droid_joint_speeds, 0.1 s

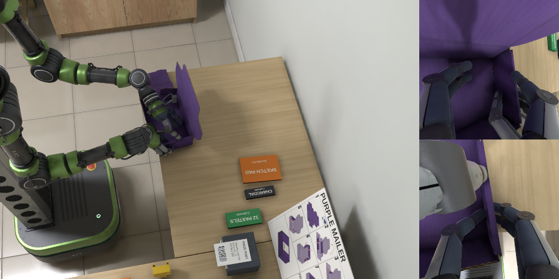R joints -5 -9 106 37 -69 78, 517 -136 812, 51 -6 -86, -1 -100 7, 5, tips 0 -13 145, 12 9 146, -12 9 146. L joints -21 5 87 65 -54 74, 567 -83 841, 50 -41 -76, -14 -91 40, 69, tips 0 48 145, 12 -38 147, -12 -39 147. Torso joints 637. Base. Camera 432 -985 2434, 13 46 -88, 97 -24 2

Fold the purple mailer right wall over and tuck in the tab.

[0.00, 0.00, 0.00, 0.00, 0.00, 0.00, 1.00, 0.000, 0.000, 0.000, 0.000, 0.000, 0.000, 0.000, 0.000, 0.000, 0.00, 0.00, 0.00, 0.00, 0.00, 0.00, 0.59, 0.000, 0.000, 0.000, 0.000, 0.000, 0.000, 0.000, 0.000, 0.000, 0.000, 0.000, 0.000, 0.00]
